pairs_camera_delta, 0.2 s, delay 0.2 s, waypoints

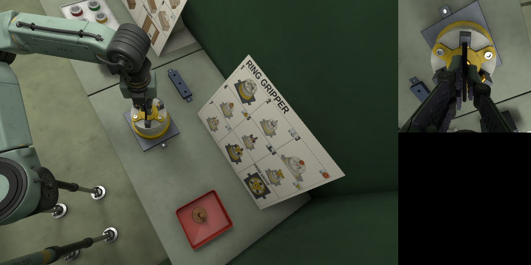R -163 -79 646, -10 35 93, -99 4 -13, 5. Base. Camera 760, 11 -35 -93

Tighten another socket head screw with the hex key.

position x=+13 y=+16 z=-6 rotation rx=+4.1 ry=-13.7 rz=-36.0 grip=-5 | base forward=+0 left=+0 turn_left=-0.1
